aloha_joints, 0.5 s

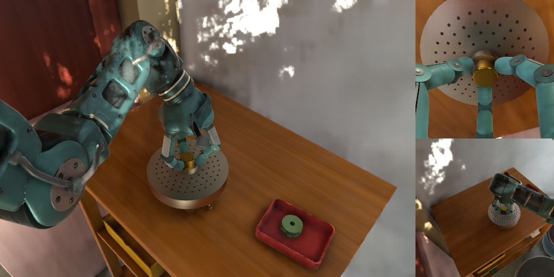R joints -24 17 82 -40 -94 -100, 474 102 114, -1 0 -100, -49 87 0, 30, tips 0 -23 151, 19 11 151, -21 12 152. Torso joints 841. Camera 152 -213 583, 57 46 -68, 64 -77 0
[-0.426, 0.296, 1.431, -0.694, -1.642, -1.745, 0.20, 0.000, -0.023, 0.151, 0.019, 0.011, 0.151, -0.021, 0.012, 0.152, 0.841]

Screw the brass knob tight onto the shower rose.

[-0.337, 0.139, 1.653, -0.336, -1.186, -2.609, 0.22, 0.000, -0.024, 0.152, 0.021, 0.012, 0.152, -0.022, 0.013, 0.153, 0.841]
